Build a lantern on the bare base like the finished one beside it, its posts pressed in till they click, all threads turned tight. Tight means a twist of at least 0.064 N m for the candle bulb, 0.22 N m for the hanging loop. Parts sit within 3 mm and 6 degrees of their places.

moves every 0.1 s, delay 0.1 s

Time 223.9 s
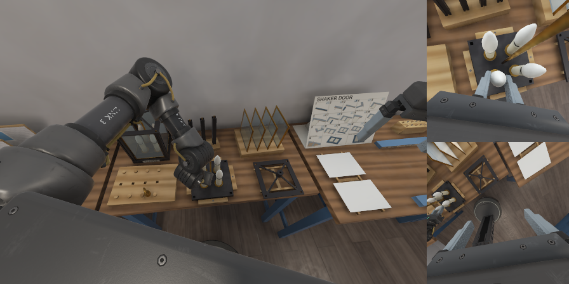C552 R597571306500600500597500475110e628491252 L488665332520591538590499456031e444561349 E514552

L500500500500533501500
L500500500500535501500
L500500500500537500500e456499493
L500500500500540500500e462498493
L500500499501547501500e462510489
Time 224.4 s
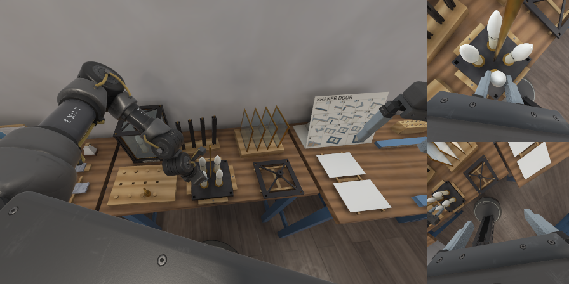C552 R597571306500600500597500475110e629491252 L488665332538590519546499411031e416563347 E514552

L500501499501554501500e470511491
L499501499500559500500e489507496
L499500499500559500500
L499500500501548500500
L499500500501536500515
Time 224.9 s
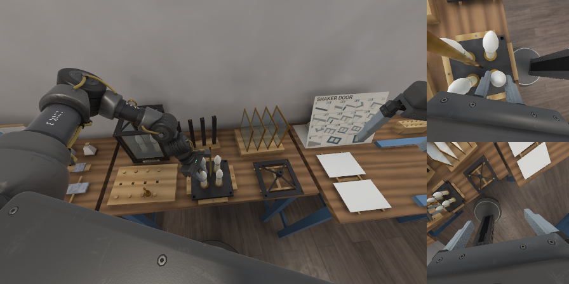C552 R597571306500600500597500475110e629491252 L488665331539590482460499409031e412565346 E514552

L499500501501520500500
hold
hold
L500500499500497500500
L501500500500478500500
